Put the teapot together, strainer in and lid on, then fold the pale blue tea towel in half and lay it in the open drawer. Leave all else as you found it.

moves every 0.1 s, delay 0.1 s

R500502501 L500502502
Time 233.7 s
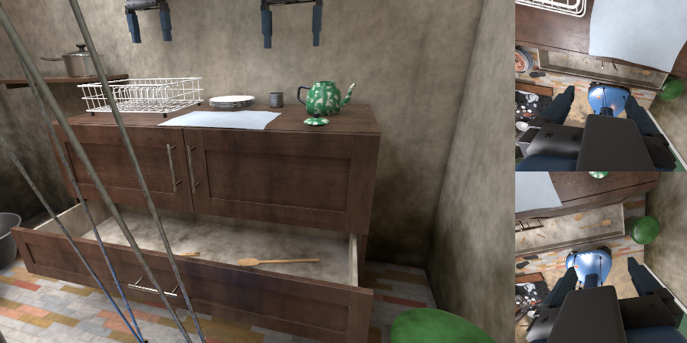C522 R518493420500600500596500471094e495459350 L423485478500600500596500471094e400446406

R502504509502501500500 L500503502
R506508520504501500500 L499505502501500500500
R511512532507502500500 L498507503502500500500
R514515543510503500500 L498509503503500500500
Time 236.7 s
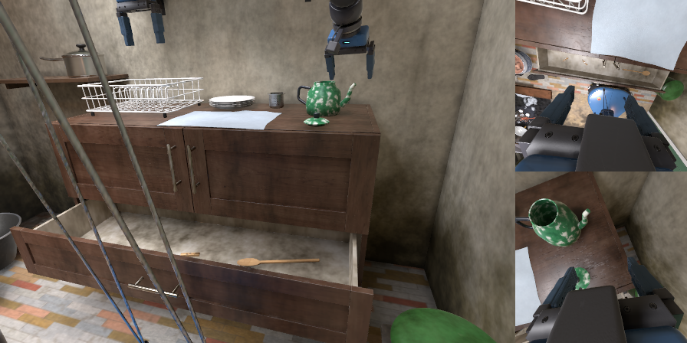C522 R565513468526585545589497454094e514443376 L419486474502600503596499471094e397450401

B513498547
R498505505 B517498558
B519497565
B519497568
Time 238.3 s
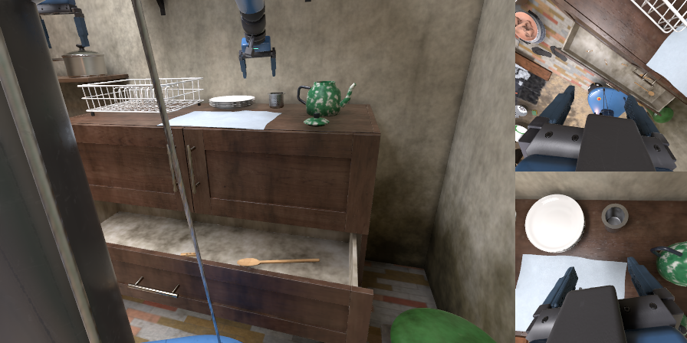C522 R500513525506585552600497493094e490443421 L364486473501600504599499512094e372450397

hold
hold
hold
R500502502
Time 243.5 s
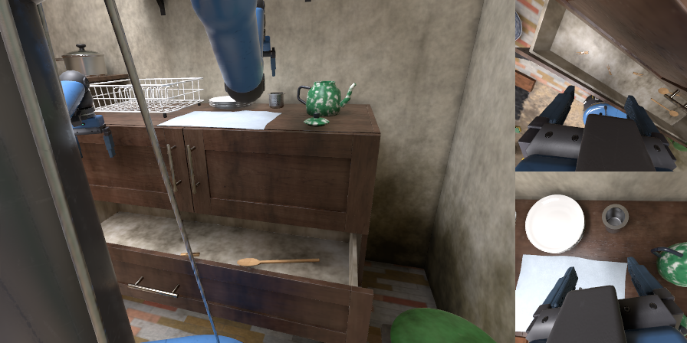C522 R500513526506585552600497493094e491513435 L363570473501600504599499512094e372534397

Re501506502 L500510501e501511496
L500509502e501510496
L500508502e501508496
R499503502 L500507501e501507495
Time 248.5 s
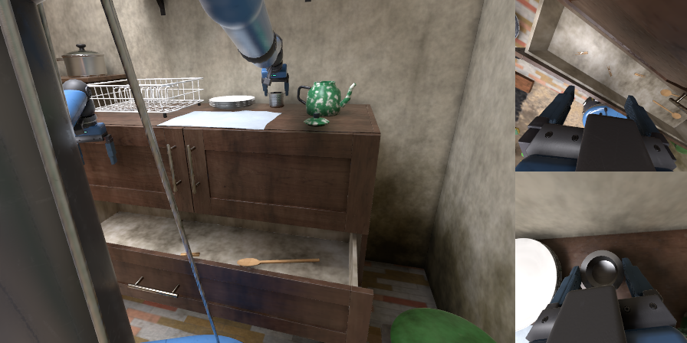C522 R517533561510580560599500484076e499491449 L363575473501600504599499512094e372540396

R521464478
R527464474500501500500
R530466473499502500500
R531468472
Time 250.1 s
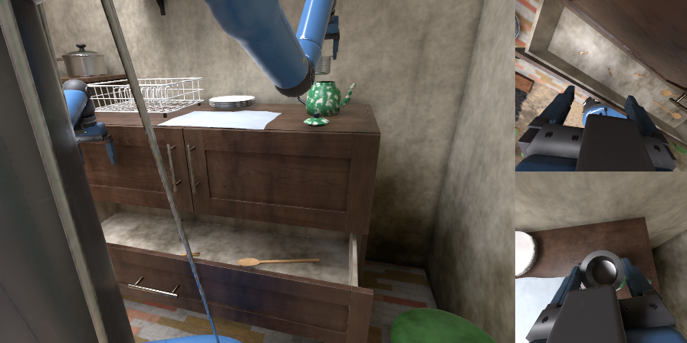C522 R554500517513580559598500479076e520510433 L363575473501600504599499512094e372540396

hold
R500501501
R501501500
hold
R500501501
hold
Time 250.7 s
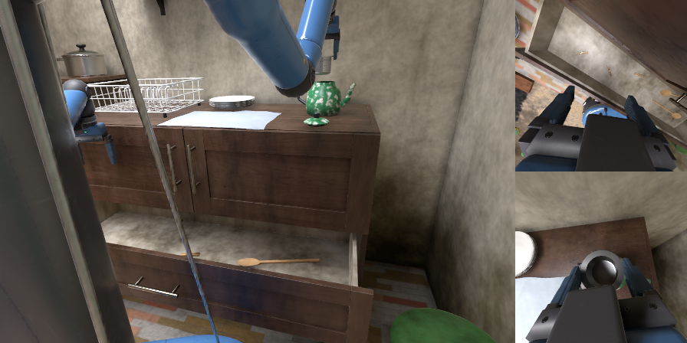C522 R554500517513580559598500479076e520510433 L363575473501600504599499512094e372540396

hold
R506505501
R511509501
R509517501
R503525501
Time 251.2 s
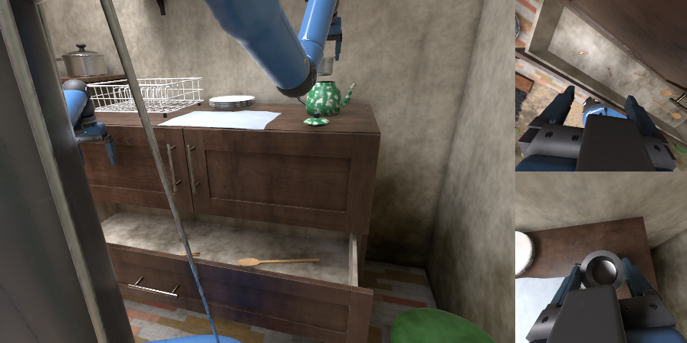C522 R557502516513580559598500478076e521510432 L363575473501600504599499512094e372540396

R500530501
R500530501
R500525501
R500519501
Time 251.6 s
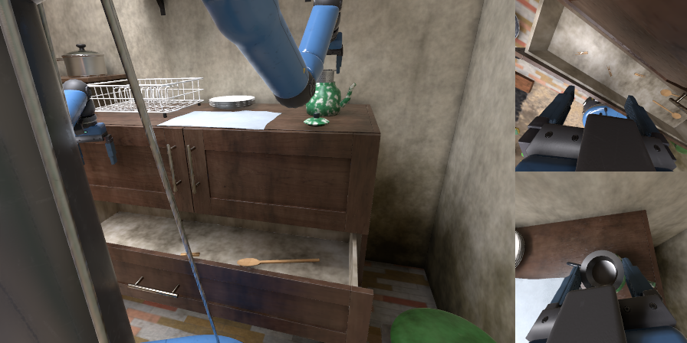C522 R557513516513579559598500479076e519517428 L363575473501600504599499512094e372540396

R500515501
R500514501500500500518
R500509502
hold
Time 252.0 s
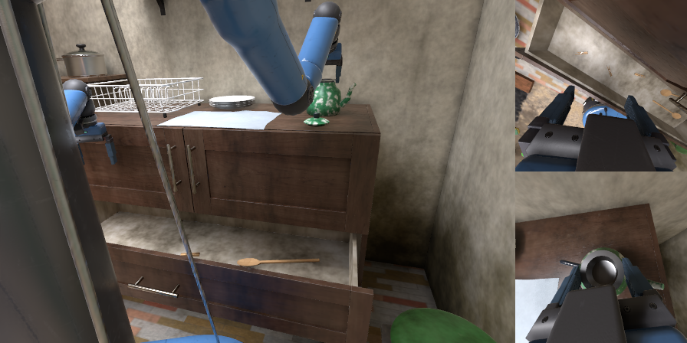C522 R557520516513579559598500479076e518520425 L363575473501600504599499512094e372540396

hold
hold
hold
hold
hold
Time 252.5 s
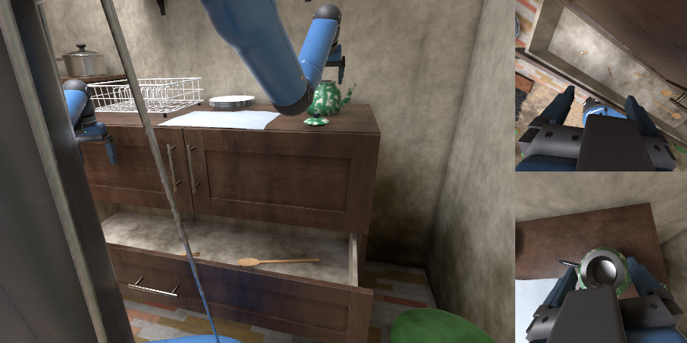C522 R557521516513579559598500479094e518520425 L363575473501600504599499512094e372540396

R500488501
R499476498
R494483481500501500500
R490500463500503499500
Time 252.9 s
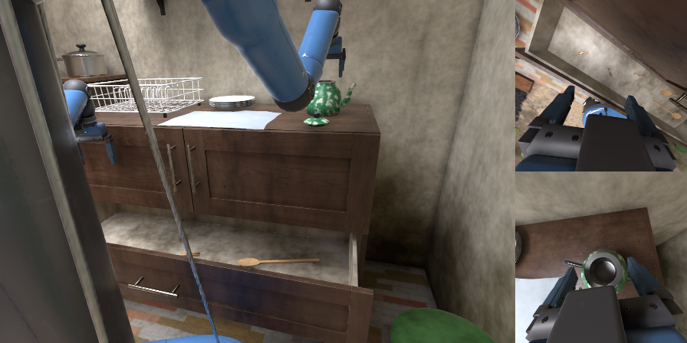C522 R557514515513579560598500478094e519518427 L363575473501600504599499512094e372540396

R487514454500504499500
R485522453
R484526454499502500500
R485525457500502500500
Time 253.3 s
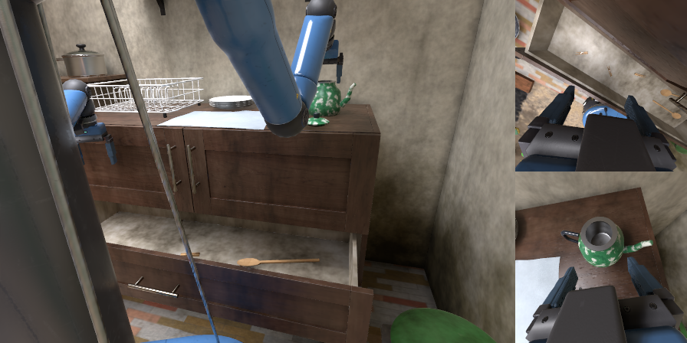C522 R550519495517579559597499474094e514530416 L363575473501600504599499512094e372540397

R488521466500502500500
R491516477
R495510489
R499505497
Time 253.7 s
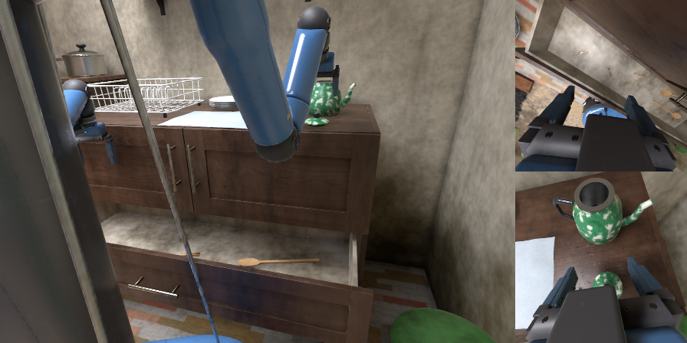C522 R545526481518579559596499472094e508540403 L363575473501600504599499512094e372540397

hold
hold
hold
L500500501
R500503502e499498494 L500496501e501497496
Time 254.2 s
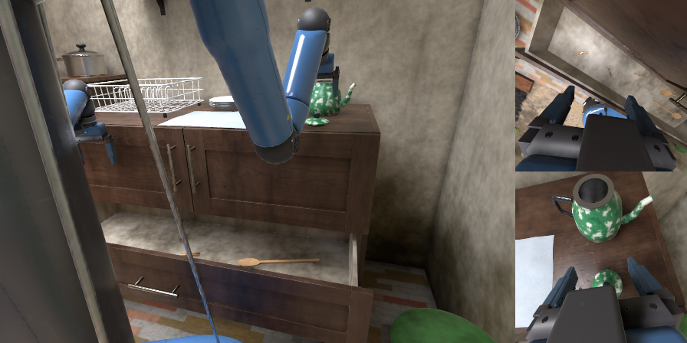C522 R545527481518579559596499472094e507541402 L363575473501600504599499512094e372540396

Re498494491 L500492502e501492496
R500502501e496492489 L500489501e501489496
Re496491488 L500487501e501487495
Re495489486 L500485501e501485495
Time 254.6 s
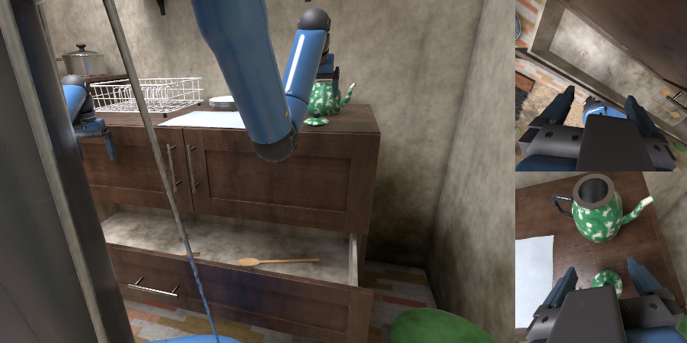C522 R545527481518579559596499472094e506538400 L363571473501600504599499512094e372536397

Re495488486 L499484501e501484495
Re494487486 L499483501e501483495
Re495487486 L500483501e501484495
Re495488487 L500485502e501485495
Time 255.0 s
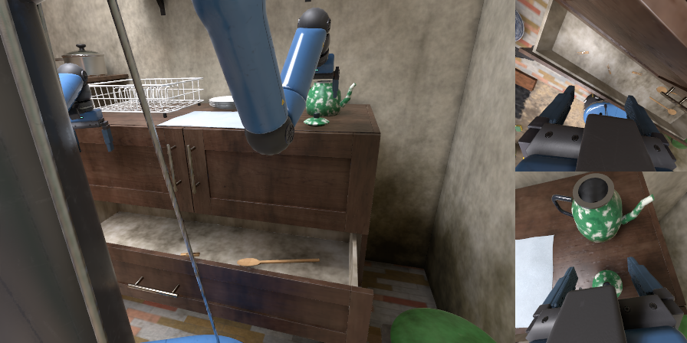C522 R545527481518579559596499472094e503533395 L363563473501600504599499512094e372528397

Re496489489 L500487502e501487495
R499501501e497491490 L500489501e501490495
Re498494492 L500492501e501494495
R500501501 L500496501e501497495
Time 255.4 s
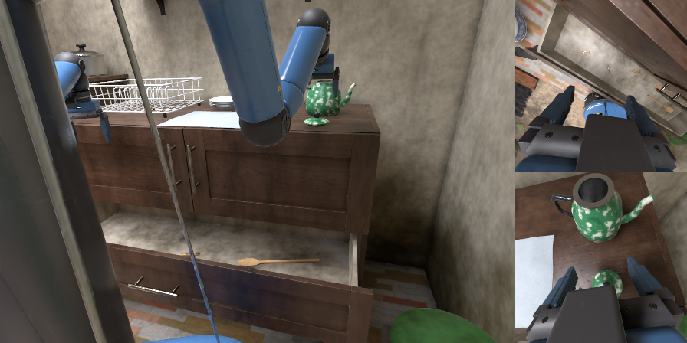C522 R545527481518579559596499472094e501527392 L363556473501600504599499512094e372520397

hold
hold
L499502502
hold
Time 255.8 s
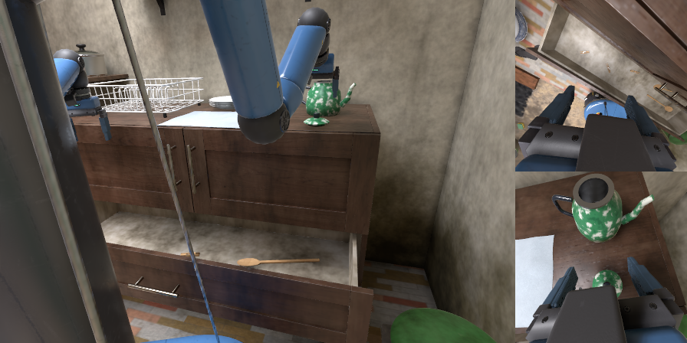C522 R545527481518579559596499472094e501526391 L363555473501600504599499512094e372519397

hold
R498502493499501501500
R496504484498501501492
R495505477497501501500
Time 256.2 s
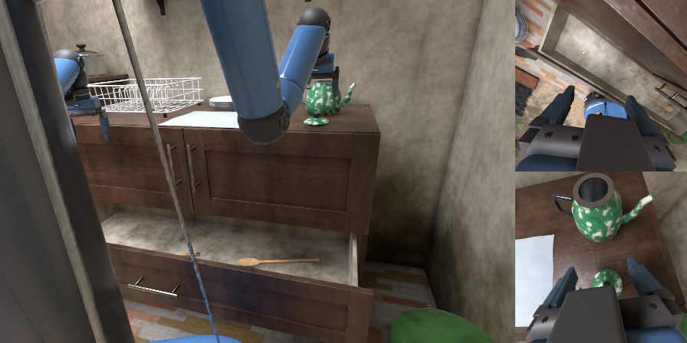C522 R545527481518579559596499472094e501526390 L363555473501600504599499512094e372519397

R495505475496501502500
R495504479497501502492
R496504486498501501500
R498503493498501500492
